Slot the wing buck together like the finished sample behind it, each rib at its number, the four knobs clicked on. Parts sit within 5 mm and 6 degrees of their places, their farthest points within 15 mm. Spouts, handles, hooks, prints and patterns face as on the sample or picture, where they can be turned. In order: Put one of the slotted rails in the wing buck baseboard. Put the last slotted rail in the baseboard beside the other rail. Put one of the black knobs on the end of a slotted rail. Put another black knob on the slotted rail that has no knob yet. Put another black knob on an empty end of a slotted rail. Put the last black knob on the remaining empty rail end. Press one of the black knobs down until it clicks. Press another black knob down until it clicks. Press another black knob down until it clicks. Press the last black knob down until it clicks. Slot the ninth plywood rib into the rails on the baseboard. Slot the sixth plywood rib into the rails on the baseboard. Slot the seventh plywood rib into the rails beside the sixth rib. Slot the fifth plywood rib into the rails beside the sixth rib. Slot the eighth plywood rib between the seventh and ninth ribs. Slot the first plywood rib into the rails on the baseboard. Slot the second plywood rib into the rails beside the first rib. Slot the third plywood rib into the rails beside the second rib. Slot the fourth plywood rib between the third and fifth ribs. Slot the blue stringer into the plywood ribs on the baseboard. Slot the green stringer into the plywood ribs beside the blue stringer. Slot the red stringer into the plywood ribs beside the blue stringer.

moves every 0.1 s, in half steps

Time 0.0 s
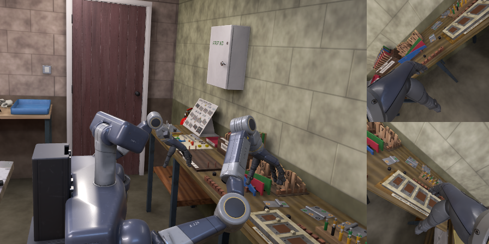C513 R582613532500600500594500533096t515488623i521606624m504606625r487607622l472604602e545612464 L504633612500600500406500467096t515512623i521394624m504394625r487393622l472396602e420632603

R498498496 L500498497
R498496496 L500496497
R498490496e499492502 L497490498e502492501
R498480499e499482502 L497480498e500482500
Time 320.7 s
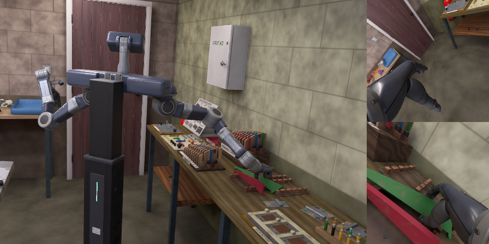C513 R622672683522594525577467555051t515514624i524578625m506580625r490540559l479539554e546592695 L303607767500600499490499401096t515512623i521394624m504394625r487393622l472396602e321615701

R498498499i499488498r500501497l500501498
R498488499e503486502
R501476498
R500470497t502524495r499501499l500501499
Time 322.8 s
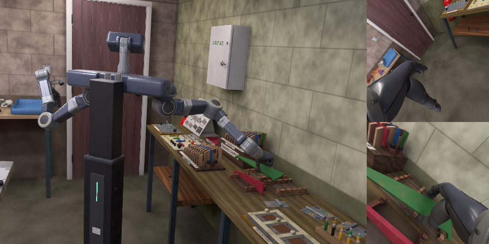C513 R622654683522594525577467555051t516513624i524578625m506580625r490543556l478542551e546580700 L303607767499600499490499401096t515512623i521394624m504394625r487393622l472396602e321615701

R498462499
R498460499e497472508
R500466497e500474503
R500476497
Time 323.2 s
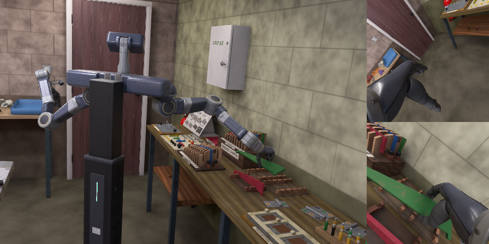C513 R622646683522594525577467555051t516513624i524578625m506580625r490543556l478542551e545575701 L303607767499600499490499401096t515512623i521394624m504394625r487393622l472396602e321615701

R500488497
hold
hold
hold
B500500499
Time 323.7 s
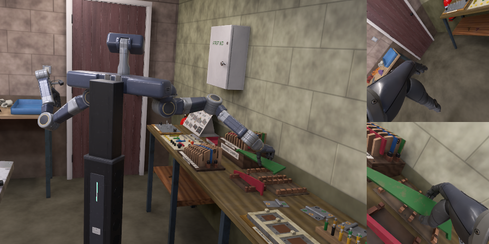C513 R622645683522594525577467555051t516513624i524578625m506580625r490543556l478542551e545574701 L303607767499600499490499401096t515512623i521394624m504394625r487393622l472396602e320615701

B504501492
B512501480
B520502466
B527503453
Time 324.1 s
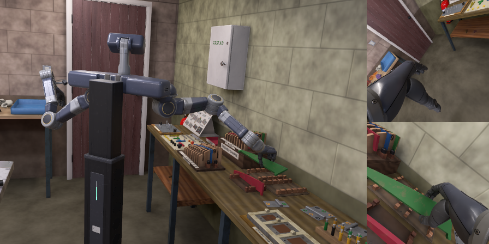C513 R624644675524594524580467550051t516513624i524578625m506580625r490543556l478542551e549574699 L310607778500600500484500401096t515512623i521394624m504394625r487393622l472396602e324615712

B533503442
B538503434
B540503430
B540503428
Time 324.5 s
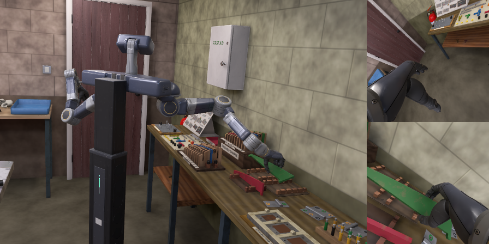C513 R628645652528594519588467534051t516513624i524578625m506580625r490543556l478542551e559574690 L340607815500600499465499406096t515512623i521394624m504394625r487393622l472396602e341615746

B539503429
R498500496500500500500 B537503433
R498498496 B533503441
B528503451
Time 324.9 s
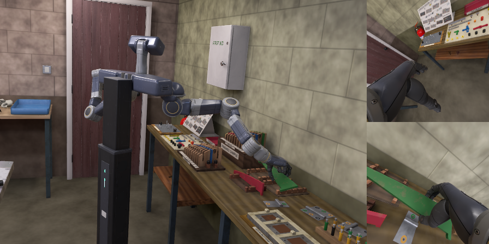C513 R627645627531594513593467515051t516513624i524578625m506580625r490543556l478542551e567574677 L378607844499600499447499415096t515512623i521394624m504394625r487393622l472396602e365615777

Rt501525496m499489497 B521502463
B513502477
B505501491
L494498495
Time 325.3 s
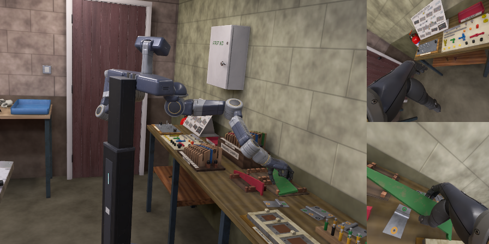C513 R626645617532594510594467508051t516513625i524578625m506580625r490543556l478542551e569574673 L395607854499600500440499420096t515512623i521394624m504394625r487393622l472396602e376615787

hold
hold
hold
hold
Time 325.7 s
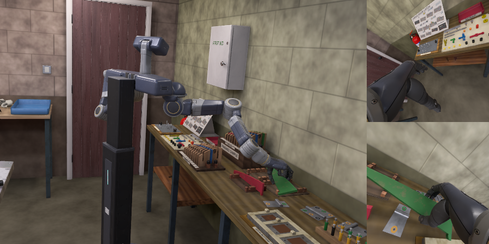C513 R625645617532594510594467508051t516513625i524578625m506580625r490543556l478542551e569574673 L394607853499600500440499420096t515512623i521394624m504394625r487393622l472396602e375615787

hold
hold
Rt500525495m500489497
hold
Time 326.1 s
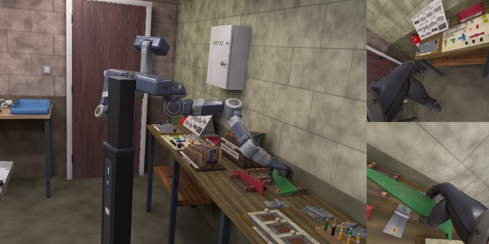C513 R626645617532594510594467508051t516513625i524578625m506580625r490543556l478542551e569574673 L394607853499600500440499420096t515512623i521394624m504394625r487393622l472396602e375615787

hold
Lr500502500
Li501500500m501500500r500520501l501508504
Li502500500r501552487l503537506
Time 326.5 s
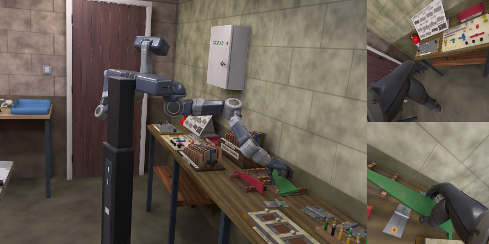C513 R626645617532594510594467508051t515514624i524578625m506580625r490543556l478542551e569574673 L394607853499600500440499420096t515512623i521394624m504394625r488399622l472397603e375615787

Li502500500m502500500r502562457l507561486
Lr502542447l506554460
Lr502514461l505527456
Lr501502487l501504474
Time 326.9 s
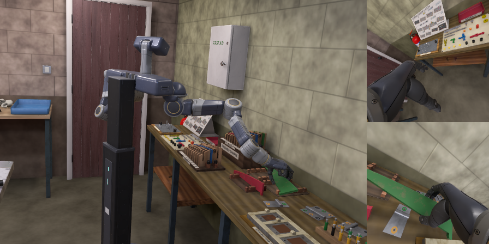C513 R626645617532594510594467508051t515514624i524578625m506580625r490543556l478542551e569574673 L394607853499600500440499420096t515512623i523394624m506394625r490460571l479462572e375615787

Lr500500498l500500491
R497496500 L501500498t500496501i501507501m500504500r500500497l500499494e505496496
R495480506500498500500 L519500492496500499500t500488501i501515501m500512500e509494502
R494464515497494500500 L538500486490498500500i500514501m500512500
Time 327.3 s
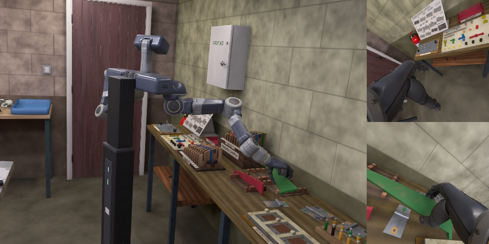C513 R625643618532594511594467509051t515514624i524578625m506580625r490543556l478542551e569572673 L396607853499600498440498420092t515507624i524402626m506399625r490460567l479461560e376615787

R485460534496490499500 L556500482486496499500t500487500i500511500m500512500
R479462552494486498500e495472544 L567498480483496500500t500488500i500511500m500512500
R473472562493482500500 L570500480483498500500t500487500i500511500m500512500
R473480567492480501500 L568500479483498500500t500487500i500511500m500512500e507488520
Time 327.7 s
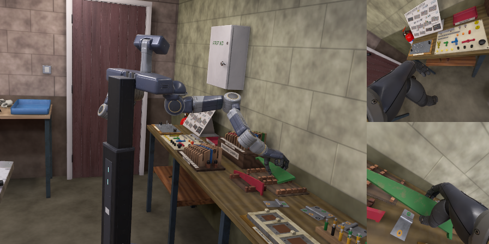C513 R621636628531595509592467520051t515514624i524578625m506580625r490543556l478542551e568567683 L410607848499599487442489419060t515491624i524418626m506415625r490460566l479461559e380614792

R473484567493478500500 L568498476483496500500t500488500i500512500m500512500e500482517
R471484566493478500500t502524495 L568496476483496500500t500490500i500512500m500512500e499478522
R471486566491478498500 L568498476483496500500t500491500i500513500m500512500e502478524
R471484568492480497500 L570498477483496500500t500491500i500506500m500511500e508478526
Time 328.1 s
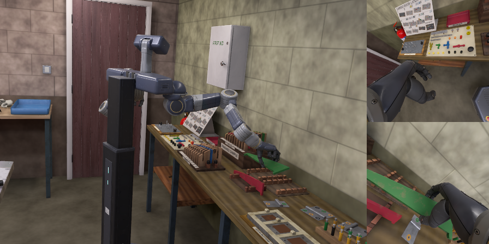C513 R615632643531595507588469537051t515513624i524578625m506580625r490543556l478542551e565565695 L426607843499596474445478420032t515478624i524433626m506430625r490460566l479461559e380610797

R471486568492480497500 L571500478482496497500t500491500i500505500m500505500e514480528
R471486568492478497500 L570500477482496497500t500497500m500504500e510476527
R471486568494478498500 L570498477484496498500t500496500e502466527
R473486567494480498500 L568496476484498498500t500493498i499504498m500505498r500500499e500456527
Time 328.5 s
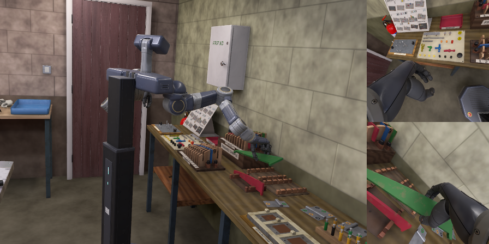C513 R610629659532595507580469552051t515513624i524578625m506580625r490543556l478542551e559562707 L442607838501592461447468422020t515471624i524437626m506437626r490460566l479461559e381604803

R471486566492480497500 L568498476482498497500t500498500i500500499m500501500r500499500e502454527
R471486566492480497500 L570500477482496497500i500499500r500499500e504450528
R473486567494478495500 L570500477484496498500r500500501e510450530
R473486567494478495500 L568498476484496498500e517454530
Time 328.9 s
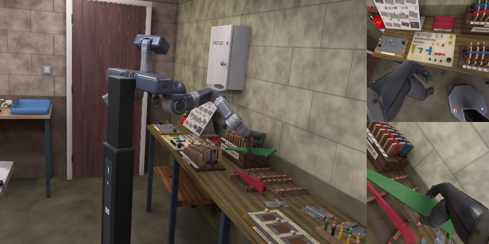C513 R604626674534594506569471566051t515513624i524578625m506580625r490543556l478542551e551560718 L457607832503586449448458425017t515469624i524437625m506438625r490459566l479461559e382593809

R471484566494480495500 L569498474482496497500e523460530
R471486566494480495500 L571500475482496497500e532464531
R471486566495478494500 L570500477484496498500r500500499e540476533
R473486567495478494500 L568498476484496498500e544490531
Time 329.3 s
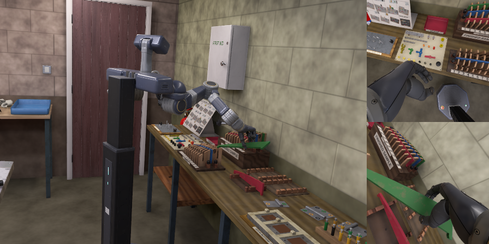C513 R597623690537593507557472577051t515513624i524578625m506580625r490543556l478542551e540558728 L473606827506579438450449430017t515469624i524437625m506438625r490460567l479461559e389585816

R473486567495480494500t503525496 L568498476482496497500
R471486566495480494500e441492536 L571500475482496497500
R471486566495480494500e440488530 L571500475485496496500
R472486564496480492500e440490527 L569500474485496496500
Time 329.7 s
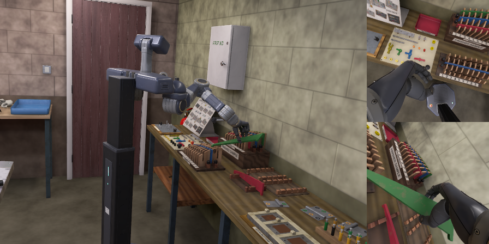C513 R592620705540591508543473586051t516514624i524578625m506580625r490543556l478542551e527556736 L489606822509570429450441436017t515469624i524437625m506438625r490460566l479461559e401585822

R472486564496478492500e439494525 L568500473482496497500
R472486564496478492500e440494520 L569500474482496497500
R471486566498480493500e437494518 L569500474484496498500
R471486566498480493500e435496517 L570500473485496496500
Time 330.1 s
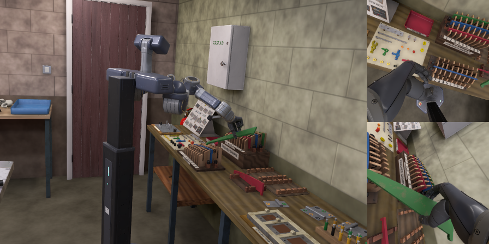C513 R586617720544589512526474593051t516514625i524578625m506580625r490543556l478542551e513555741 L505606817512560421451434443017t515469624i524437625m506438625r490460566l479461559e413586825

R472486564498480493500e438496513 L570500473484496495500
R472486564499478492500t500525495e442516514 L569498474484496495500
R472486564499478492500e439532515 L569498474482496497500e566518499
R472486564497480490500e442522507 L569500474482496497500
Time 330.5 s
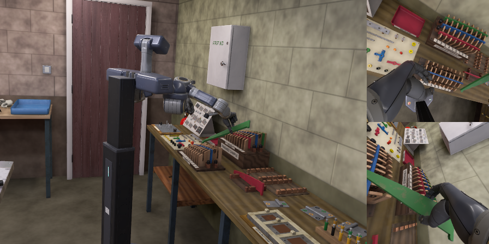C513 R580614736547586518510475596050t516514624i524578625m506580625r490543556l478542551e499558744 L521606811516548414451428451017t515469624i524437625m506438625r490460566l479461559e426589826

R472486564499480492500e445508504 L570502473485496496500
R472486564499480492500e448520503 L570500473485496496500
R471486563500478490500e452538504 L570500473484496495500
R472486561500478490500e463526500 L569500474484496495500
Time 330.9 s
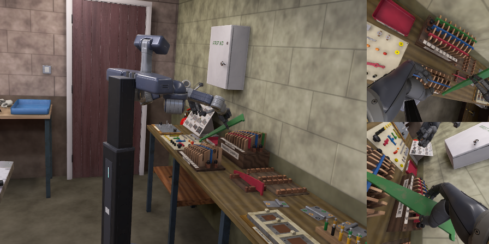C513 R574611751550583524493476597050t515514624i524578625m506580625r490543556l478542551e487562745 L537606806519537409450424459017t515469624i524437625m506438625r490460566l479461559e439591825

R473486562500480493500e464508498 L568500473485496496500
R474488558500482493500e471504496 L564500471485496496500
R481490543502484494500e481502498 L556502465488496496500
R487492528501490496500e491502498 L545504459490496497500
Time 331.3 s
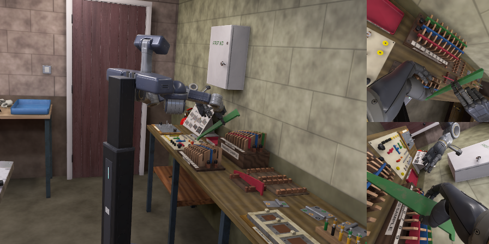C513 R569609764551581531478477595050t515514624i524578625m506580625r490543556l478542551e480564744 L551606800522526406449421467017t515469624i524437625m506438625r490460566l479461559e451593822

R493494512 L535506454
R497498500501498498500 L525508454497498498500
L516508455
L512508454500500500500
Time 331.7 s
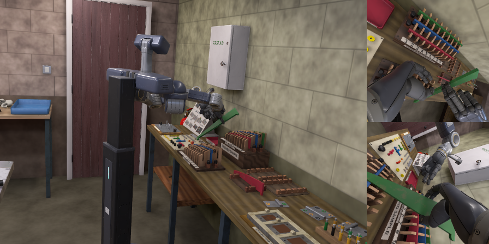C513 R568608766551580532476477594050t515514624i524578625m506580625r490543556l478542551e479564744 L557608790523522405448420469017t515469624i524437625m506438625r490460566l479461559e455595820

L509508454
L508508456
L509508462
L507506468
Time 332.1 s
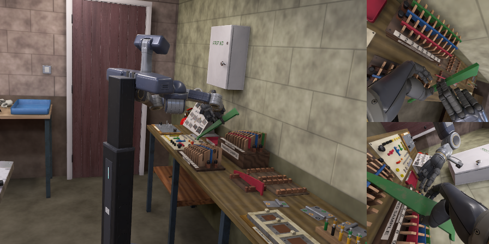C513 R568609766551580532476477594050t515514624i524578625m506580625r490543556l478542551e479564744 L559610782523522405448420469017t515469624i524437625m506438625r490460566l479461559e457597818

L502502481
hold
hold
hold
L500500497
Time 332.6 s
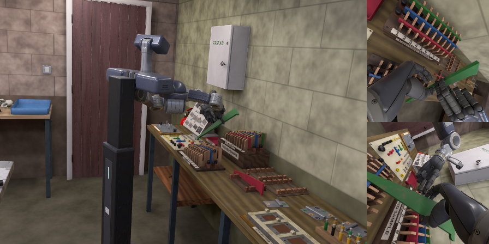C513 R568608766551580532476477594050t515514624i524578625m506580625r490543556l478542551e479564744 L560610780523522405448420469017t515469624i524437625m506438625r490460566l479461559e457598818

Le500494503
hold
hold
hold
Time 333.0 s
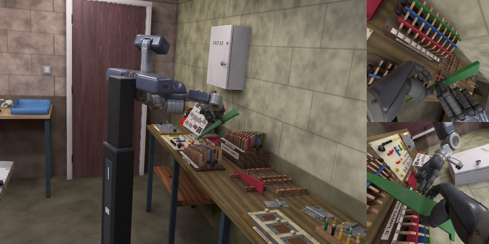C513 R568608766551580532476477594050t515514624i524578625m506580625r490543556l478542551e479564744 L560610780523522405448420469017t515469624i524437625m506438625r490460566l479461559e457597818

hold
hold
hold
R499498494
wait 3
L502500491501500496500
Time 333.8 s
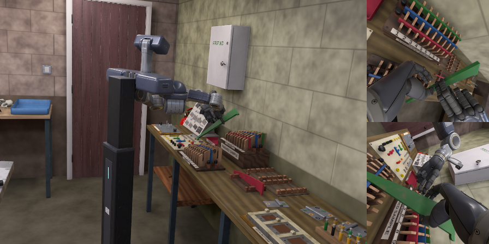C513 R568608766551580532476477594050t515514624i524578625m506580625r490543556l478542551e479564744 L560610779523522405448421469017t515469624i524437625m506438625r490460566l479461559e457597818

L504502485502500491500
L505504484503500490500
L503504482503500490500
L504504478
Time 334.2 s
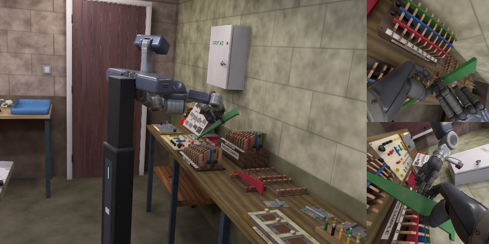C513 R568608766551580532476477594050t515514624i524578625m506580625r490543556l478542551e479564744 L561611776525522406442425468017t515469624i524437625m506438625r490460566l479461559e456600818

L505504474500502497500
L505504474
L505504476
L504502485
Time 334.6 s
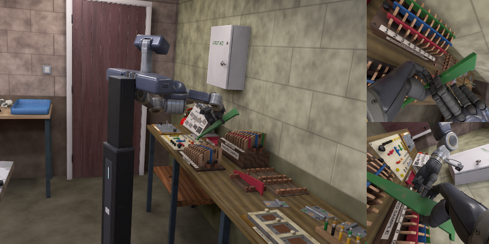C513 R568608766551580532476477594050t515514624i524578625m506580625r490543556l478542551e479564744 L562612772524521405441425469017t515469624i524437625m506438625r490460566l479461559e457601816

L500500493
R498498499
Lt500495500i500505500m500505500
hold
Lt500495500i500505500m500506500
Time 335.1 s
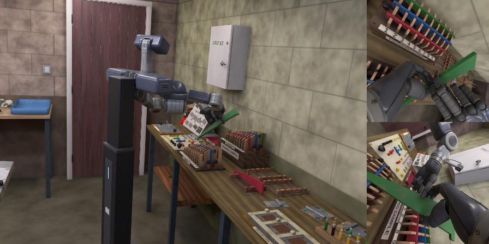C513 R568608766551580532476477594050t515514624i524578625m506580625r490543556l478542551e479564744 L562613771524521405441425469011t515466625i524441625m506441626r490460566l479461559e457601816

Lt500495500i500505500m500506500
Lt500495500i500505500m500506500
Lt500500499i500506500m500500499
Lt501491497i499504498m500504497
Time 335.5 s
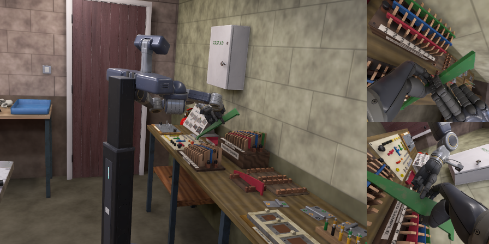C513 R568608766551580532476477594050t515514624i524578625m506580625r490543556l478542551e479564744 L562613772524521405441425468006t515466625i524444626m506445627r490460566l479461559e457601816

Lt502482493i498506496m500508495r500500497l500500497
Lt503476491i497509495m499511495l501500497
Lr500500497
Lt502481493i498508497m499509496r500500497l501499498
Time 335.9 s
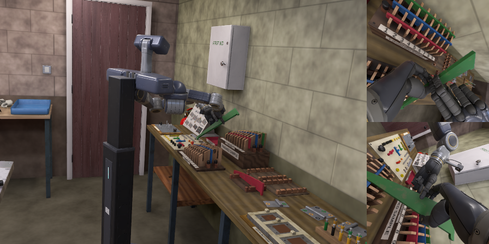C513 R568608766551580532476477594050t515514624i524578625m506580625r490543556l478542551e479564744 L562613771524521405441425469004t515463624i523444625m506445625r490460563l479461557e457601816

Lt502485495i499507498m500507497r500500497l500500498
Lr500500497l500500498
Lr500500497l500500498
Ll500499498
Rt501512498i499494499m500494499
